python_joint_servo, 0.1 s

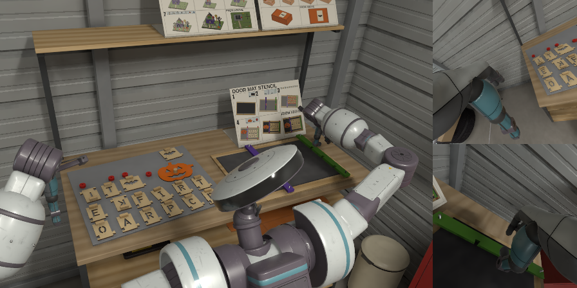R joints 149 76 -111 85 57 -98 96, 698 -766 79, 0 -3 -100, -3 -100 3, 20, tips 24 30 133, 25 87 135, 9 54 93. L joints 31 85 57 130 90 -111 46, 455 476 303, 0 1 -100, -97 -26 0, 119, tips 21 14 152, 30 -130 154, 6 -130 154. Torso joints 284. Base. Camera -449 439 1021, 75 -40 -53, -44 -90 6
right.servo_j([2.603, 1.327, -1.935, 1.479, 0.992, -1.710, 1.679])
right.gripper.move(0.020)
right.move_thumb(0.024, 0.030, 0.133)
right.move_index(0.025, 0.087, 0.135)
right.move_middle(0.009, 0.054, 0.093)
left.servo_j([0.549, 1.477, 0.998, 2.266, 1.564, -1.931, 0.804])
left.gripper.move(0.119)
left.move_thumb(0.021, 0.014, 0.152)
left.move_index(0.030, -0.130, 0.154)
left.move_middle(0.006, -0.130, 0.154)
torso.move(0.284)
base.move(0.000, 0.000, 0.000)

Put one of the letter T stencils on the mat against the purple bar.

right.gripper.move(0.024)
right.move_thumb(0.024, 0.025, 0.140)
right.move_index(0.025, 0.093, 0.143)
right.move_middle(0.008, 0.055, 0.102)
